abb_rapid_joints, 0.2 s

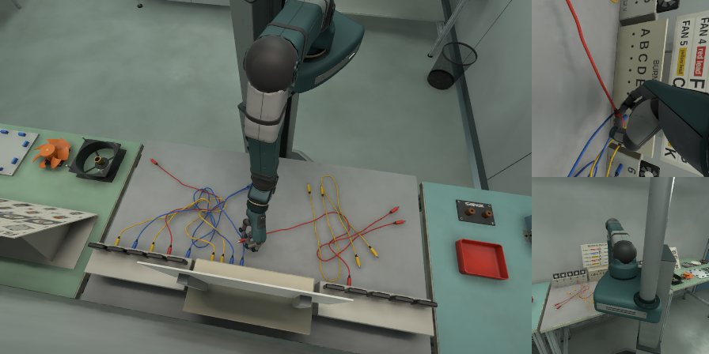R joints 64 67 110 -47 -58, 283 -497 62, -28 -59 -75, 93 -35 -6, 1, tips 18 34 107, 19 56 108, 6 45 62. Torso joints 867. Base. Camera 490 -578 943, -33 30 -90, 70 72 -1
MoveAbsJ [63.7,67.2,109.6,-46.9,-58.3], vmax, fine, tool0;
g_MoveTo 1.5;
Set_thumb [17.8,34.1,106.6];
Set_index [19.1,56.4,107.8];
Set_middle [6.5,44.8,62.4];
Set_torso [867.3];
Set_base [0.0,0.0,0.0];

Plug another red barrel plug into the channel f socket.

MoveAbsJ [63.6,66.6,106.0,-38.7,-68.3], vmax, fine, tool0;
g_MoveTo 0.5;
Set_thumb [18.8,47.1,99.6];
Set_index [20.5,45.0,101.3];
Set_middle [6.5,44.8,62.3];
Set_base [0.1,0.0,0.0];
